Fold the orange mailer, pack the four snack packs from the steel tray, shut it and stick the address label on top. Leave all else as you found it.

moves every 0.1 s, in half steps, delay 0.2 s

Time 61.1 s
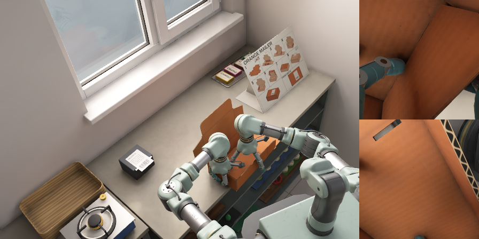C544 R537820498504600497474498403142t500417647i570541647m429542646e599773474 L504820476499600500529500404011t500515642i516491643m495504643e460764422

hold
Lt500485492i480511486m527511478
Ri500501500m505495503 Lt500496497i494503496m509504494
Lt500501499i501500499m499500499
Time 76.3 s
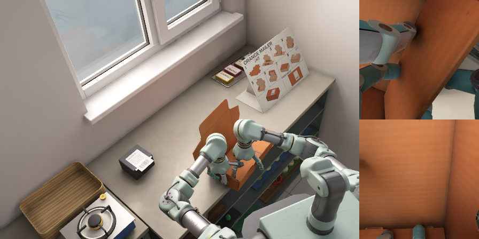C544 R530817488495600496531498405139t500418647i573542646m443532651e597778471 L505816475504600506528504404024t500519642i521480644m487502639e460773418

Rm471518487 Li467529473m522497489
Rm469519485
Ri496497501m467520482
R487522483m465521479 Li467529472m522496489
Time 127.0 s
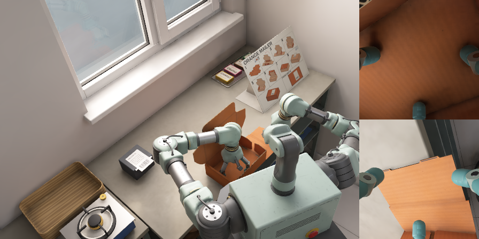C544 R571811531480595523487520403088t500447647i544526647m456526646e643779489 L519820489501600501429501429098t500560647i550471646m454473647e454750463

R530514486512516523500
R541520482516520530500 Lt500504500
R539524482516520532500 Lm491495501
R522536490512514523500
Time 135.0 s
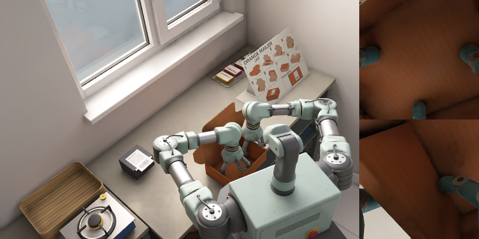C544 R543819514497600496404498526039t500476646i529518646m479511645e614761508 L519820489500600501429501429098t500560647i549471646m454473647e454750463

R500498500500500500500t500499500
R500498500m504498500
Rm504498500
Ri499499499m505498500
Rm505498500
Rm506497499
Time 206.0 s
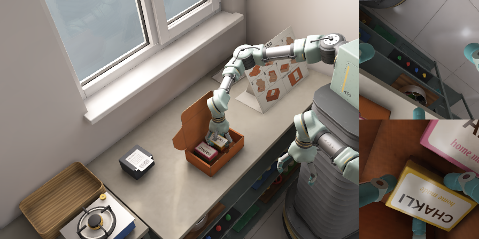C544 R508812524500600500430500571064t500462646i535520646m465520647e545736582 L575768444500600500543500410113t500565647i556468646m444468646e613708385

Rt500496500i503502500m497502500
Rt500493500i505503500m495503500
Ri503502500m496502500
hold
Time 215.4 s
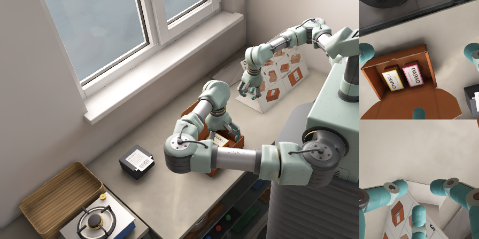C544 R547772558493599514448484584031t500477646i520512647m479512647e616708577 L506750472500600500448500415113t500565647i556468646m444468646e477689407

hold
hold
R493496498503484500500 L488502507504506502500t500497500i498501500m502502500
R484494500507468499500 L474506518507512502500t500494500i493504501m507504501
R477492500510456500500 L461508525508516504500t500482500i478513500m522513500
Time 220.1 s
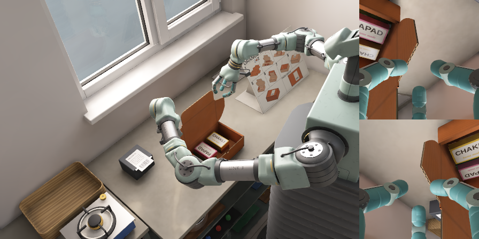C544 R514765560459591498476488404031t500477646i520512647m479512647e607717574 L458765505502591542403512478032t500524647i521488647m479488646e483722415

R502522496 L503524495
R503548495501500502500t500503500i496498500m504498500 L507548492503498500500t500496500i496502500m503502500
R505564493t500504500m505497500 L507564492t500495500i495503500m504502500
R503554495t500504500i496497500m505497500 L505554493t500495500i495503500m504502500
R503532495t500504501i495497500m505497500 L503532495t500495500i495503500m504502500
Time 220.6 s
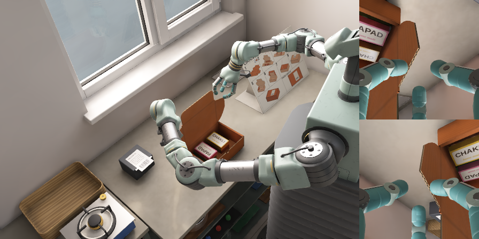C544 R514768559459591498476488404030t500477646i520511647m480511647e608719573 L458768504502591542403512478031t500523647i520488647m480489646e483724414

R503514495500502500500t500504501m505497500 L503514495500498500500t500495500i495503500m504502500
R510500490496512501500t500505500i495497500m505497500 L510500490499488496500t500495500i495503500m504502500
R516496485490524500500t500506500i495497500m506497500 L515498483499476488500t500495500i495503500m504502500
R518496481484534500500t500506500i495497500m506497500 L518496481499466486500t500495500i495503500m504502500
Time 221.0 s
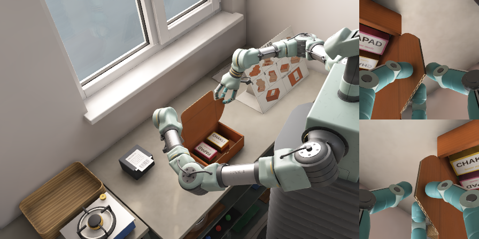C544 R514776559458591499476488404017t500483647i514508647m486508647e609723572 L458776504502590543403512477018t500516647i514492647m485491646e485729413

R515496480483538498500t500506499i495497499m506497499 L518496481499460483500t500495500i495503499m504503500
R512498480483540498500t500507499i499500499m506497499 L519496485499458483500t500494500i499501499m504503500
R510498480483540498500t500507499i499500499m502499499 L519498488498458481500t500493499m504503500
R510498480483542501500t500505499i497499499m502499499 L520498490499460483500t500493499m505502500
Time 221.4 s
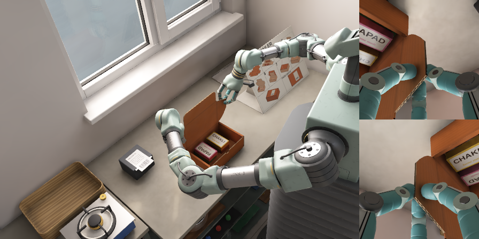C544 R517776557458591499460481410006t500488647i510505647m492504647e611723573 L461776501501591542410519461008t500512647i511494648m489494647e484730410

R508496478483542501500t500505497i490496496m507496496 L521496491499460483500m505502500
R509496475483542501500t500510493i483493491m513492491 L522496493501460482500t500495497i493502497m504502497
R506496475482540499500t500514491i479491487m516490488 L522496493501458482500t500490494i486505493m509506493
R505496473482540499500t500514492i480492488 L523498494501458482500t500486491i480508489m514509489
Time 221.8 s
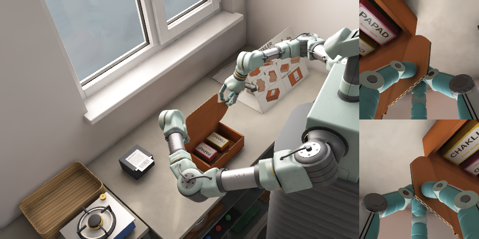C544 R519776554458591501439473426003t500491648i512504648m495504647e611723573 L464776499500591541425527439004t500508648i513495648m493496647e484730407

R502496473483542501500m514492490 L525498496501458482500t500485492i480508489m514509490
R502496473483542501500 L524496499501460482500t500486492
R499496473481542502500 L526496500502460483500
R497496474481540502500 L526496500502460483500
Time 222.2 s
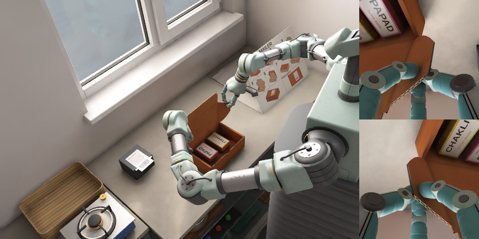C544 R520776551459591501423466446000t500491647i511502646m497502645e611723572 L467776498499591541446534423000t500507647i511497647m496496645e483730405

R497498474481542502500 L527498502502458483500
R497498474483542501500 L525498503501458482500
R496498475483542501500 L527498505501460482500
R496498475483540501500 L525498506501460482500
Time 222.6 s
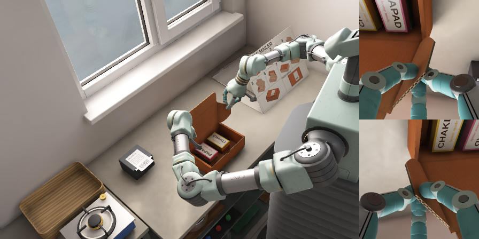C544 R520777547459591502412461471000t500491647i511502646m496502645e610724572 L470776498498591541471539413000t500507647i510497647m495497645e483730404

R494498477483540501500 L523498507502460483500i482508489
R491498476484540502500 L523498507502460483500
R491498476482542504500 L523498507502460483500
R490500477482542504500 L525500509502460483500
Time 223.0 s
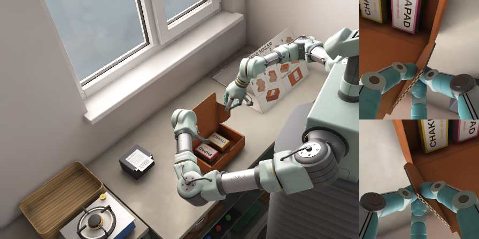C544 R519777543459591503409459498000t500492646i511502647m496502645e607725571 L474777499497591541498541409000t500507647i510496647m495497645e484730405

R491502476482540504500 L525500509502460483500
R496504475485534504500 L527504505506466485500
R506512472489528509500 L529512495509472488500
R520526464497518515500 L535526480516482498500e518548458
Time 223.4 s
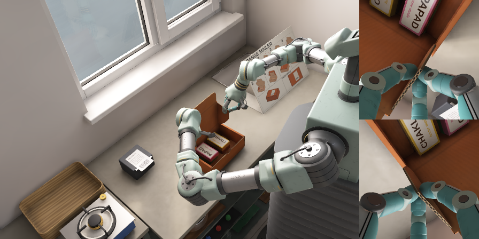C544 R518777540459591504412459525000t500492646i511503647m496501645e605726570 L477777500496591541524541412000t500506647i510495647m494498645e484730406

R533540458506508523500 L541540465522492505500e528568435
R543558454514502527500 L545558457529498511500
R544572455518498532500 L544574455532502515500
R542588459522498531500 L538590458532504521500
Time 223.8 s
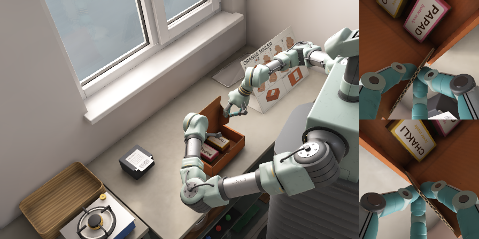C544 R520780535452588507420453538000t500492646i511503647m495501645e607732569 L482780498492588547537546420000t500506647i510495647m494498645e486736400

R535592467523496530500 L532596462530506525500
R525568477518496519500 L522572473520504520500
R513534487510496510500
hold
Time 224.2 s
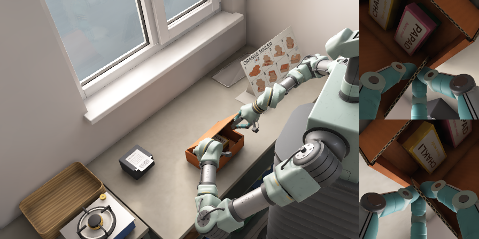C544 R527794529438576517430436531000t500492646i512503647m496502645e618747562 L488793491484576562530564429000t500506646i511495647m494497645e496752384

hold
hold
L502502499
Lt500495496i488506492m508505494
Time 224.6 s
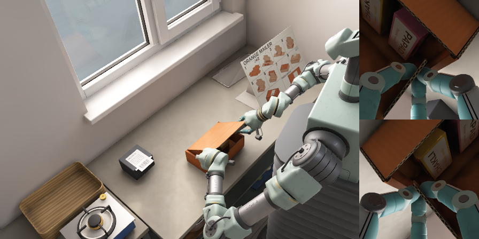C544 R528799528434573520432431527000t500492646i512503647m495502645e621750560 L490798489481572566526569433000t500505646i511495647m494496645e500756380

Lt500507499i499499497m496498499
Lt500516500i507495499m487493501
Lt500515501i509494500m487493502
Lt500513501
Lt500508501i504498501
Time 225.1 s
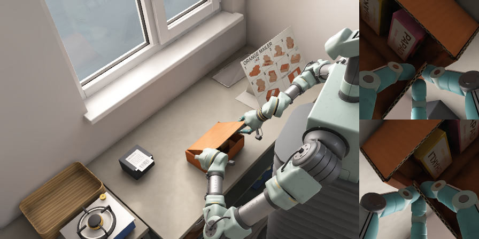C544 R528798528434573520432431527000t500492646i512503647m495502645e621750560 L490798489481573566527569432015t500516646i514492646m488493645e500756380

Lt500506501
L503496495
L516482475
L524464450
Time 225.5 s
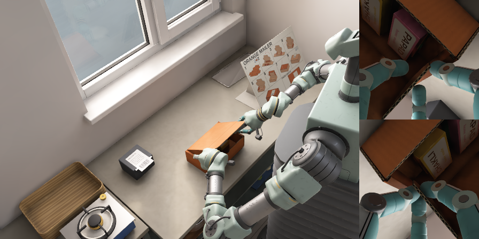C544 R528798528434573520432431527000t500492646i512503647m495502645e621750560 L490798489481573566526569432029t500523646i520489647m481489647e500756380

L517458431t500502501
L495460422498502501500t500498500m499499500
L473452430495512507500t500497500
L461434441488524514500t500500499i503498500m497498500
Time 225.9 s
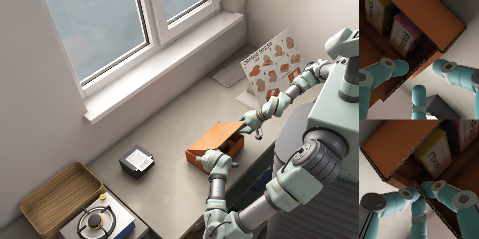C544 R528798528434573520432431527000t500493646i512503647m496502645e621750560 L492793481481573566526569432032t500527647i520489647m481489647e500754374

L459420454485532520500t500501500
L462420461483536521500t500503500i503498500m497498500
L467422470482536519500t500505500i505497500m495497500
L470426478482536519500t500503500i503498500m497498500
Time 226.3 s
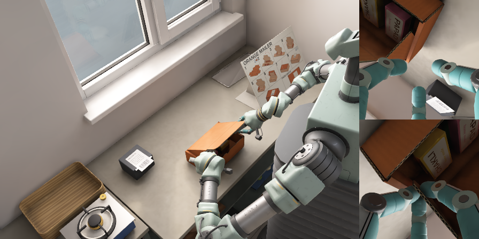C544 R528798528434573520432431527000t500493646i512503647m495502645e621750560 L486782471484576564511565425035t500526647i522487647m478487647e495742364

L477432490482536519500t500508500i507496500m492496500
L482438504482536519500t500503500i503498500m497498500
L490444516482536519500t500510500i509495500m491495500
L496446524480534520500t500503500i503498500m497498500
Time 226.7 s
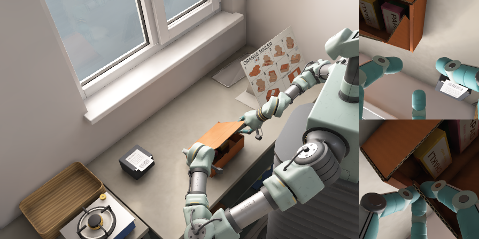C544 R528798528434573520432431527000t500493646i512503647m495502645e621750560 L481770467488580558486557419048t500532647i528484647m472484647e488728362

L500452533480534520500t500510500i509495500m491495500
L507456541479534519500t500503500i503498500m497499500
L511462550481536518500t500510500i509495500m491495500
L518466555481536518500t500503500i503498500m497498500
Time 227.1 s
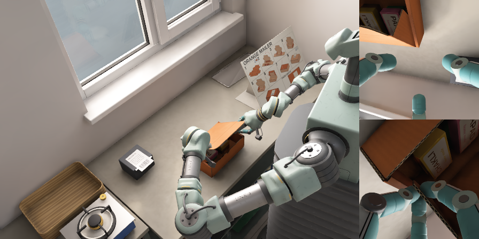C544 R528798528434573520432431527000t500493646i512503647m495502645e621750560 L480762472490585551463544418065t500541647i535480647m465480647e483721370

L524474563481536518500t500510500i509495500m491495500
L529478569481534518500t500503500i503498500m497498500
L531484575481534518500t500510500i509495500m491495500
L536490578481534518500t500503500i503498500m496498500
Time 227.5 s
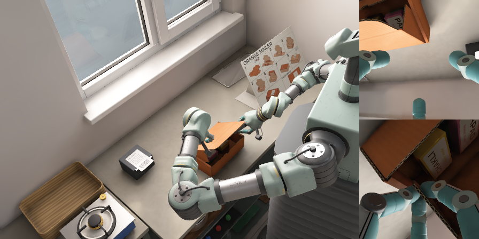C544 R528798528434573520432431527000t500493646i512503647m495502645e621750560 L483756483491590542439528426083t500550647i543475647m457476647e478713390

L540496580481536518500t500511499i510494499m490494499
L544500582480536516500t500504499i504497499m496497499
L546504581480536516500t500511500i510494500m490494500
L547510580480536516500t500503500i503499500m497499500
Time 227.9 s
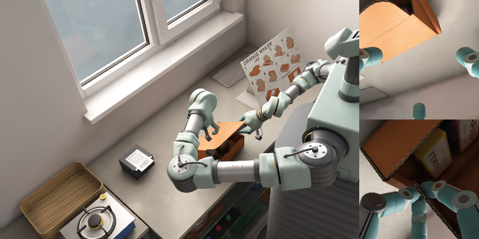C544 R528798528434573520432431527000t500493646i512503647m496502645e621750560 L489756495489593534424514437099t500558647i549471647m450471647e478710405

L551514577480536516500t500509500i508495500m492495500
L552518576480536516500t500503500i502499499m498499499
L554522572481536515500t500509500i508495500m492495500
L552526563483534514500t500515500i514492500m486492500e553512596
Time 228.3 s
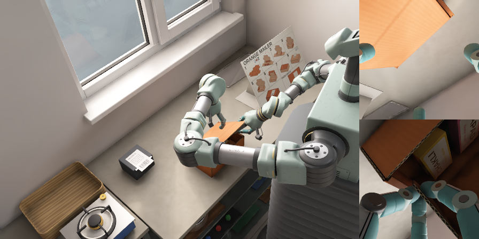C544 R528798528434573520432431527000t500493646i512503647m496502645e622750560 L498758511486596523410497457117t500567647i557467647m443467647e484706431

L543530535487524510500e538520562
L531530504e519526524
L516522488
R499498496
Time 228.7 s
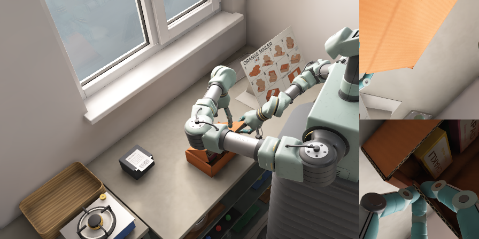C544 R528798528434573520432431527000t500493646i512503647m496503645e621750560 L505763520483597517405488472142t500581647i571459647m429459647e491707443

hold
hold
hold
Rt500509494i482493489m513493491
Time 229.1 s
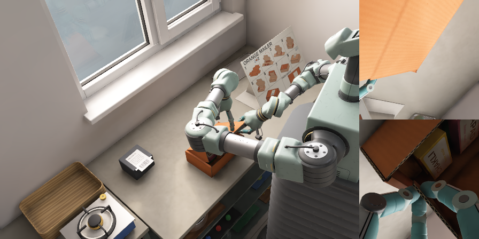C544 R528798528434573520432431527000t500493646i512503647m496502645e621750560 L506765518483597517405488472142t500582647i571459647m428459647e491709443

Rt500500498i492499495m502499497
Rt500489500i503506498m489506500
Rt500486501i507508499m485509501
Rt500487501i509508500m487508502
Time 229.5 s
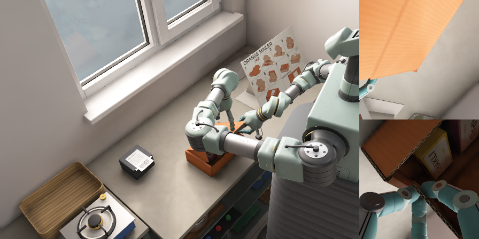C544 R528799528434573520432431527002t500491645i512504647m495503645e622750560 L507765518483597517405488472142t500582647i571459647m428459647e491709443

Rt500491501i506504501
hold
Rt500495501
R515488490
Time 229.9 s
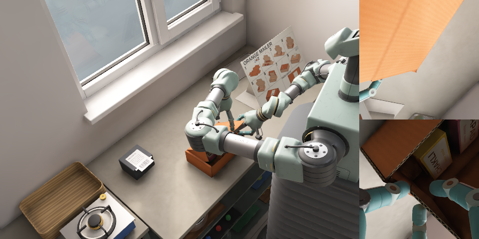C544 R528798528434573519432431527028t500478646i520512646m481511646e622750560 L506765518483597517405488472142t500582647i571459647m428459647e491709443

R538470478
R561460477t500497501 Li500500499
R572458492t500501500
R565476528502492499500t500503500
R543498571505478493500
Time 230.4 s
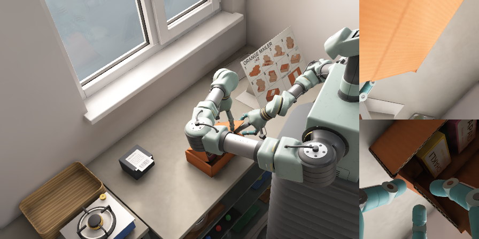C544 R535794525434573519432431527031t500474647i520512646m481511646e627749561 L506765518483597517405488472142t500582647i571459647m428459647e491709443

R517512599508464491500 Li501500500
R494512609509456488500
R475504601507454489500m499500500
R455496589507454489500
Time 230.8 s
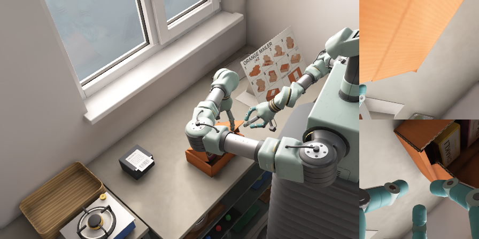C544 R542794535435574514428433518030t500477647i520512646m481511646e636738567 L507765518483597517405488472142t500582647i571459646m428459647e491709443

R432488572507454489500e438440528
R409484556507454489500
R389484537504452489500
R376488516504452489500 Li500499500
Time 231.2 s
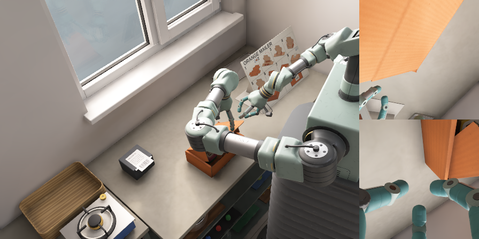C544 R536795551438578500422438494030t500477647i520512646m480511646e635725573 L507765518483597517405488472142t500582647i571459646m428459647e491709442

R369496496504452489500t500499500i501500500
R368508481503454490500
R372522471501454489500
R380534467500454490500
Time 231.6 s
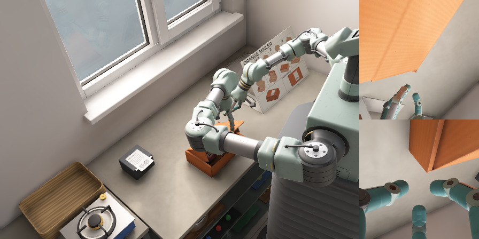C544 R515793556445582485423443471030t500477647i520512646m480511646e613719574 L506765518483597517405488472142t500582647i571459647m428459647e491709442

R396540465501456492500
R418544467501462494500
R435542472501466494500
R459542474500474497500 Li500501500
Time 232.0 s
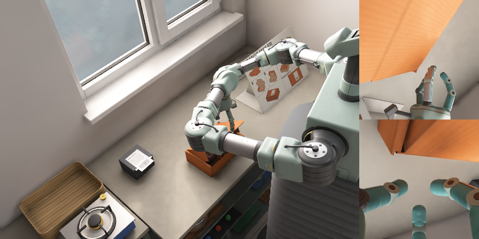C544 R493799551457585471431448450031t500476647i521512647m480511646e586724564 L506765518483597517405488472142t500582647i571459647m428459647e491709443

R489540470
R515536473502494499500
hold
hold
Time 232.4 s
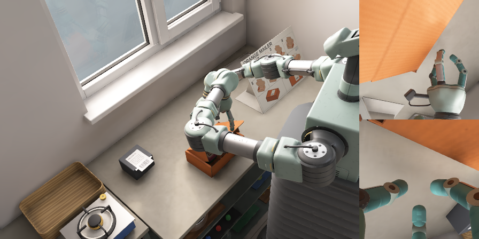C544 R485807546465586464439449439031t500476647i521512647m480511646e571731551 L506765518483597517405488472142t500582647i571459647m428459647e491709443

Li501499500
hold
hold
R502496496 L512528483501500502500
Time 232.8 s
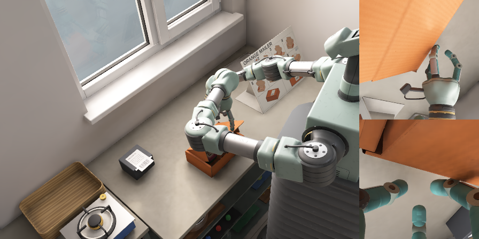C544 R487810544465587464439450438031t500476647i521512647m480511646e572733551 L507765518483597517405488472142t500582647i571460647m428459647e491709443

R503496498500502500500 L525558470
L536584462502502503500
L536586462i500500499
L531590468504502502500
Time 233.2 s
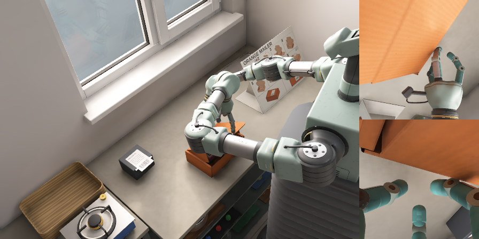C544 R487810544465587464439450438031t500476647i521512647m480511646e572733551 L508770516483597517405488472142t500582647i571459647m428459647e491712442

L521594475504500502500
L515592483504500502500i502500499
L509586488504500505500i502500499
L505572493505500506500
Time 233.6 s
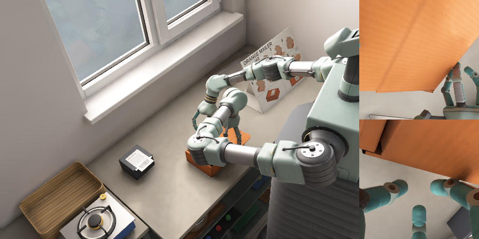C544 R487810544465587464439450439031t500476647i521512647m480511646e572733551 L513785511482596519405487473142t500582647i570459647m428459647e492724438

L500560497506500508500i502500500e520554487
L497544500509500508500
L500534497509500508500
R502496496 L509522488509500508500
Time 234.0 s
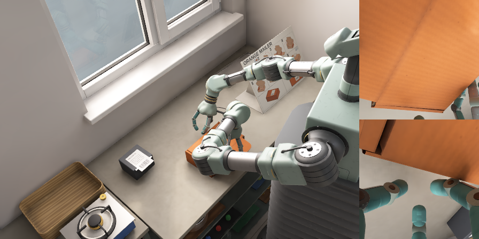C544 R487810544465587464439450439031t500476647i521512647m480511646e572733551 L514799510479596521405485472142t500582647i571459646m428459647e496734436

L518512478
L523502471501500502500i497502502
L523494474498500497500i495503503
L516492482
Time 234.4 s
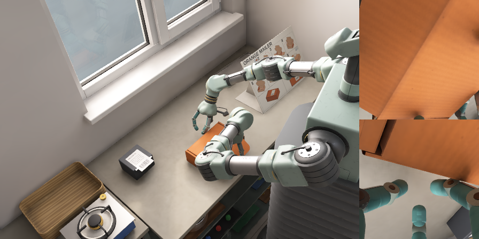C544 R487810544465587464439450439031t500476647i521512647m480511646e572733551 L516804509476594524406483472142t500582646i575457645m428459647e497739433

Li499500500m501500500
hold
hold
R502496496500498500500 L497492502491500492500
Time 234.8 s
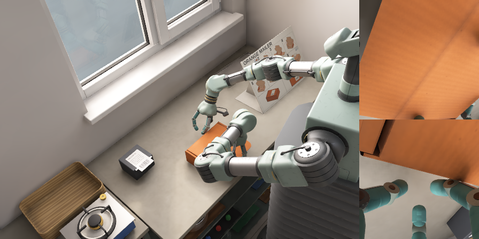C544 R487810544465587464439450439031t500476647i520512646m480511646e572733551 L518804506477595523405484472142t500582646i570460647m429459647e496739432

L493488508486498486500
L491484512494498492500
L492484509508498507500
L495484507515500516500
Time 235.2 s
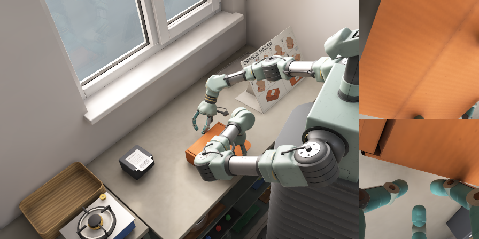C544 R487810544465587464439450438031t500476647i520512646m480511646e572733551 L518803507482597518405487472142t500582646i571459647m429459647e496736434

R502496496 L494482505516500518500
L491482507513500513500
L487482510510500510500
L483480514508500507500i496502502
